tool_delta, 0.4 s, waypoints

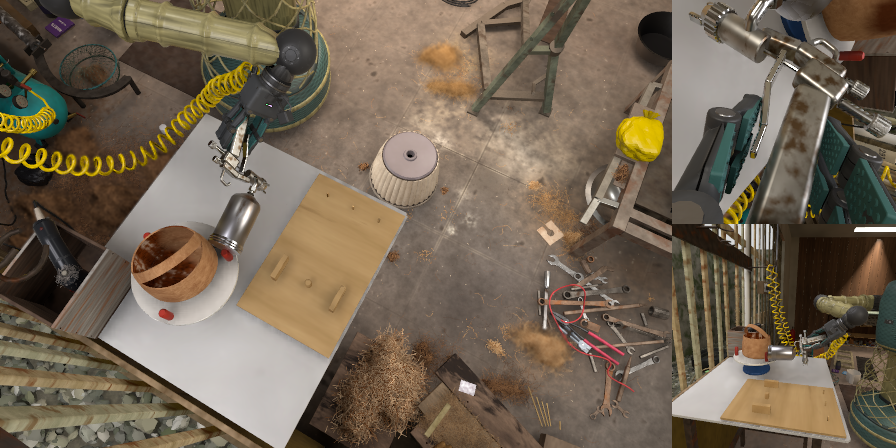R -221 889 535, -60 65 -47, -67 -73 -14, 47. Base. Camera 1054, 0 94 35, 100 0 0

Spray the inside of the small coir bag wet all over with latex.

R566485502497495507483 B500500500
